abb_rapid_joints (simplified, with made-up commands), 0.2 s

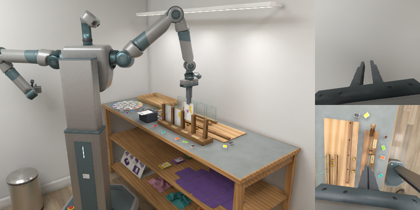R joints -10 135 -75 123 -6 11 64, 148 -660 244, -1 0 -100, -68 73 1, 2. L joints 16 98 -92 129 121 96 146, 362 652 294, 87 49 4, 50 -87 -1, 22. Torso joints 839. Base. Camera -1623 -721 774, 94 15 -30, 15 -99 -2
T_ROB_R: MoveAbsJ [-9.8,134.6,-75.1,122.6,-6.4,11.4,63.7], v10, fine, tool0;
T_ROB_R: g_MoveTo 1.8;
T_ROB_L: MoveAbsJ [15.7,98.3,-91.6,129.0,120.9,95.8,146.2], v10, fine, tool0;
T_ROB_L: g_MoveTo 21.7;
Set_torso [838.6];
Set_base [0.0,0.0,0.0];

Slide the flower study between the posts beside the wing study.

T_ROB_R: MoveAbsJ [-12.8,128.2,-73.2,121.3,-6.4,6.0,63.6], v200, fine, tool0;
T_ROB_R: g_MoveTo 0.0;
